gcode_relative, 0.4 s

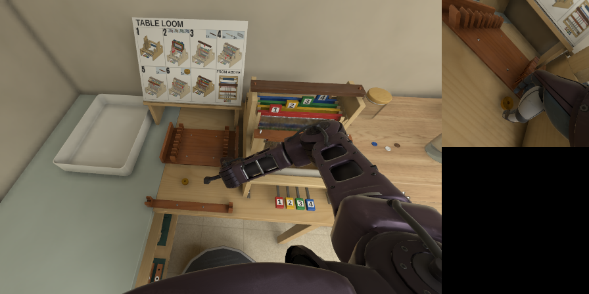R 456 -86 797, 0 1 -100, 99 -12 0, 26, tips 12 13 105, 12 66 105, 5 36 63, -8 34 56, -18 32 50. Base. Head -10 56. Camera 121 -14 1486, 55 -10 -83, -17 -99 0

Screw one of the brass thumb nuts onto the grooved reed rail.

G91 G1 X0.6 Y-0.8 Z-1.4 A0.0 B0.0 C0.0 S25.1
